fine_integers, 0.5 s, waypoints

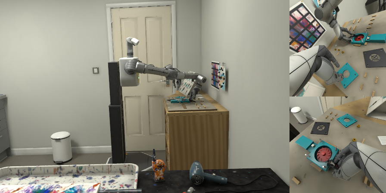R 661 -8 923, -34 -48 -81, -20 88 -43, 22, tips 15 31 135, 26 70 136, 7 70 135, -11 44 71. L 537 253 1023, 0 0 -100, -83 55 0, 12, tips 15 -30 134, 16 -71 135, 7 -47 80, -11 -44 72. Base. Camera 313 -2492 1437, -5 98 -18, 100 4 -4
66051,-807,92305,1656,-26676,6729,2215,1536,3135,13457,2580,6958,13570,710,6983,13545,-1071,4359,7132,53698,25282,102265,-14833,27687,-5,1229,1524,-3035,13401,1637,-7076,13525,684,-4691,8023,-1068,-4361,7153,0,0,0

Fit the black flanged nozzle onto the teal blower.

66061,-806,92310,1658,-26673,6735,0,1616,3734,13466,2590,5740,13587,709,5932,13551,-1069,4361,7066,53688,25297,102269,-14831,27686,0,1242,1500,-3096,13426,1620,-7085,13526,673,-4683,8023,-1067,-4367,7094,-16,-20,2
